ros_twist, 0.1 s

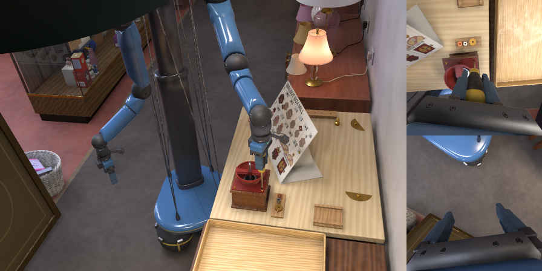R 131 -449 726, 0 0 -100, 98 22 0, 94. L 705 125 1053, 1 0 -100, 65 -76 0, 30. Base. Camera 1761 -362 2111, -76 20 -61, 33 94 -10

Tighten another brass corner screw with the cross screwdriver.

right_twist: {linear: {x: 0.000, y: 0.000, z: 0.000}, angular: {x: 0.00, y: 0.00, z: 0.00}}
right_gripper: {position: 0.094}
left_twist: {linear: {x: -0.006, y: -0.007, z: 0.030}, angular: {x: 0.00, y: 0.00, z: 0.00}}
left_gripper: {position: 0.000}
cmd_vel: {linear: {x: 0.000, y: 0.000}, angular: {z: 0.00}}
